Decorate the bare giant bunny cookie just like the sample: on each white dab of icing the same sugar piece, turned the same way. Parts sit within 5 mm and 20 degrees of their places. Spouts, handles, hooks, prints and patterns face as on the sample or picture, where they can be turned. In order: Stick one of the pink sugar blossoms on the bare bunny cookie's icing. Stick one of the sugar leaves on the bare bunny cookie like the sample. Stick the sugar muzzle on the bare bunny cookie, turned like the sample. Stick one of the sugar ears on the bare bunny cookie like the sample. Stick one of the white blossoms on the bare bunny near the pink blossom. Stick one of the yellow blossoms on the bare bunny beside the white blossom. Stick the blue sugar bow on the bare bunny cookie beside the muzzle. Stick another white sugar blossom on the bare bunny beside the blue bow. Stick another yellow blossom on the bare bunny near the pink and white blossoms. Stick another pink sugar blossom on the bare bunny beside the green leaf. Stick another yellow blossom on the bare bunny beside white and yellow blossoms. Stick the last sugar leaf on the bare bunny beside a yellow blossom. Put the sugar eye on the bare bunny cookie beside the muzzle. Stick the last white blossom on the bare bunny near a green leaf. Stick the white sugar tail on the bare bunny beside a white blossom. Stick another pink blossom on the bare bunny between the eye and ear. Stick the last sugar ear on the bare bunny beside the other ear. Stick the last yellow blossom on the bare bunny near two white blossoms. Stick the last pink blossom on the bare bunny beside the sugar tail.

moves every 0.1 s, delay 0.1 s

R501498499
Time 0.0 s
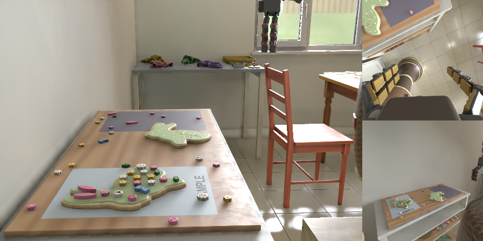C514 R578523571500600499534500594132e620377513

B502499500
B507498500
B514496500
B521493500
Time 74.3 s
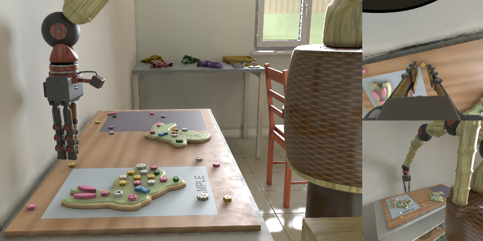C514 R435573465500600500514500599027e514435479

R501509500500499500485
R502507500
R502505501
hold
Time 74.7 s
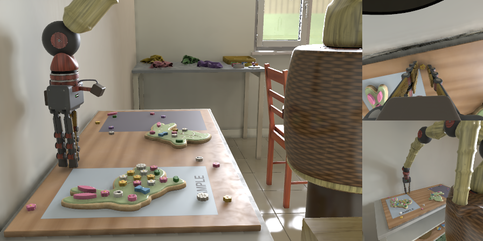C514 R435578465501600500513500599027e513439479

hold
hold
hold
R502489500
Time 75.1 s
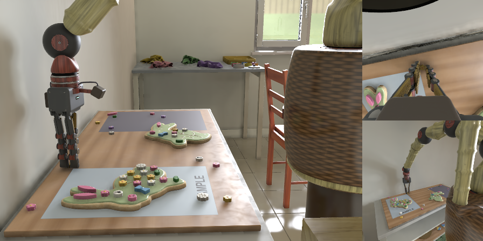C514 R435579465500600500513500599016e513439479

R502481501500500501494
R505478504500499501500
R512484509500497500500
R520488516500493500500
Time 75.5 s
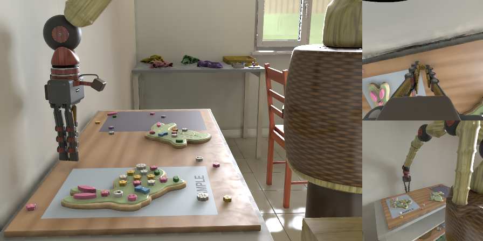C514 R435574465499600500513500599016e515434480

R528491524500490500500
R537493531500487499500
R541494534500486499500
R542495535500485499500
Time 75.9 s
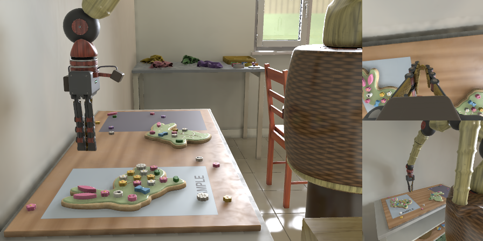C514 R446570474499600500500500600015e519424485

R543497536501484499500
R542497536501484500500
R543498536501485500500
R543498536500485499500
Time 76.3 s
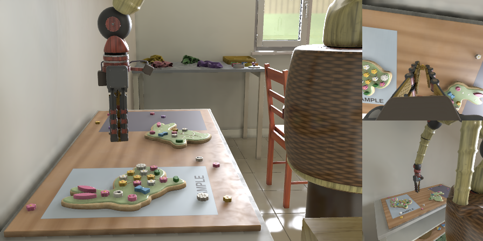C514 R463569488499600500478500597015e526415492

R543498536500485499500
R542498535501484499500
R542499535501484500500
R543499535501484500500
